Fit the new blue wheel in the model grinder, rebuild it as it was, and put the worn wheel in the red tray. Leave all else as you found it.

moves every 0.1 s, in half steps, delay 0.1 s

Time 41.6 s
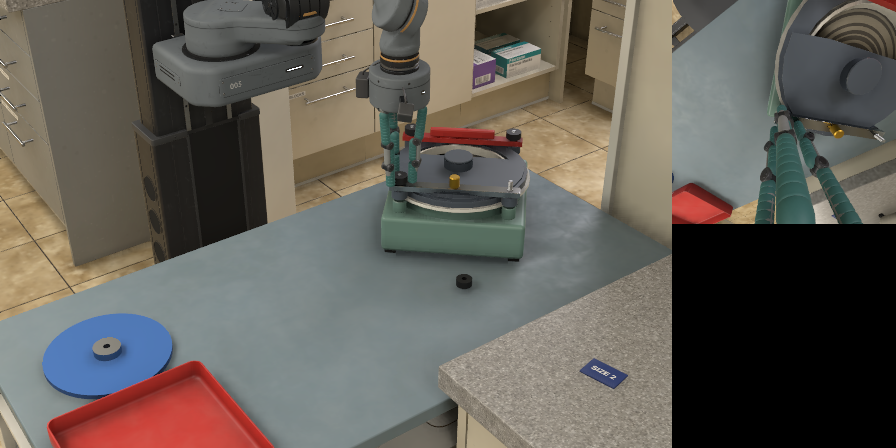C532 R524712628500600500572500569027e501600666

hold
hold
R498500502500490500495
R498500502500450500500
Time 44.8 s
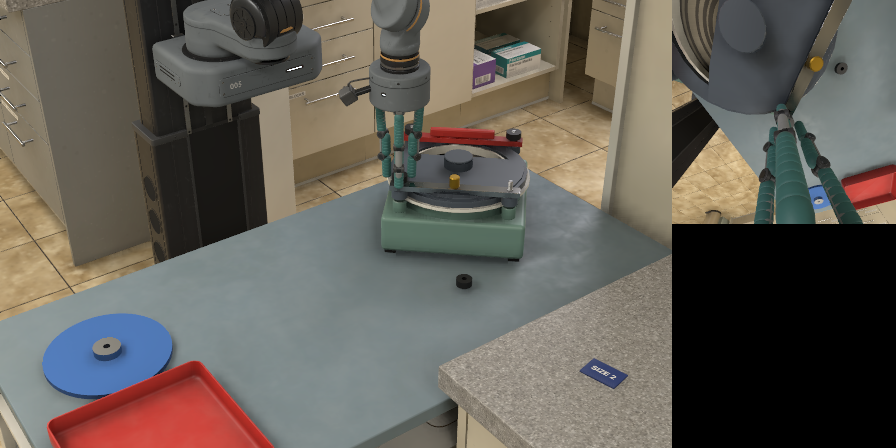C532 R523712628500600500583500444034e493597657

R502500500498550500500
R500500500498598500500
R500500500500618500500
R500500500500620500500
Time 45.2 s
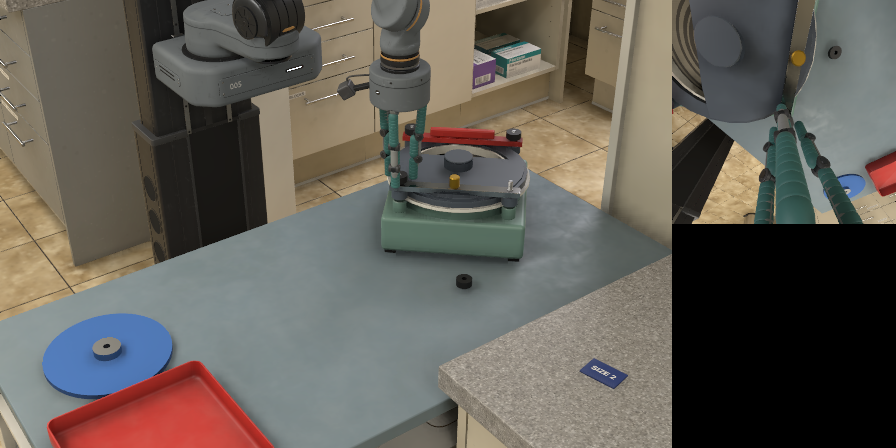C532 R524712628500600500559500419034e494596657

R500500500500622502500
R500500500500622502500
R502500500498620500500
R500500500498620500500
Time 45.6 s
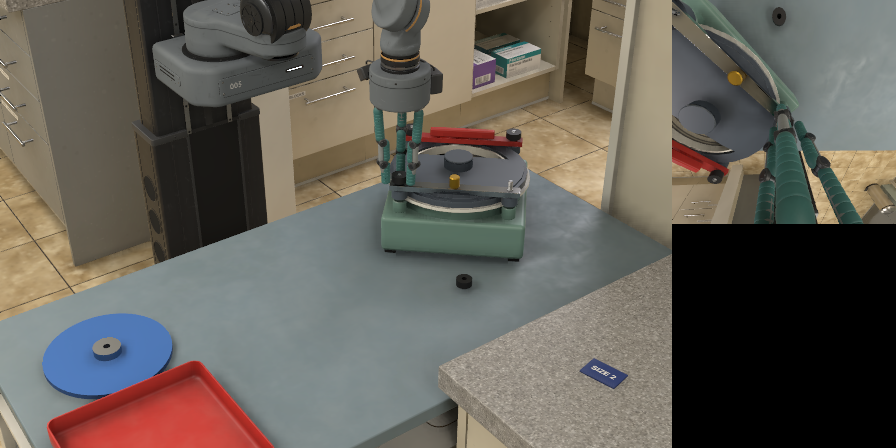C532 R524712628500600500473500404034e495597659

R500500500498620500500
R500500500500620500500
R500500500500620500500
R500500500498620502500
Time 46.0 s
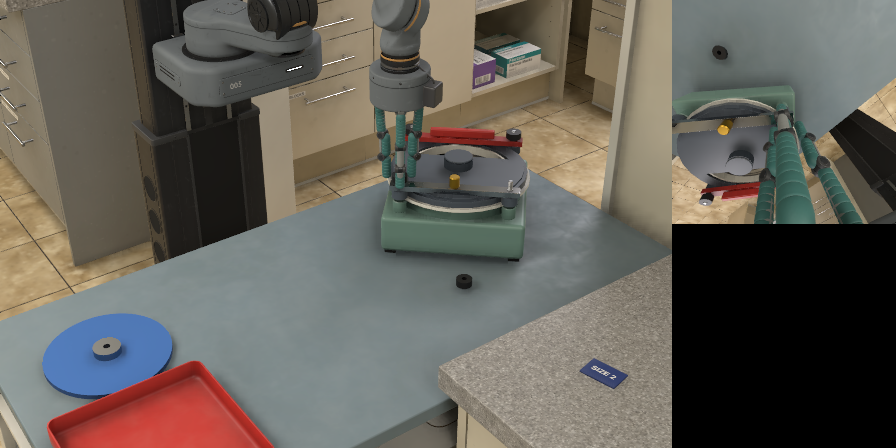C532 R524712628500600500408500461034e497597661

R500500500498620502500
R500500502498622500500
R500500500498622500500
R500500500500620500500
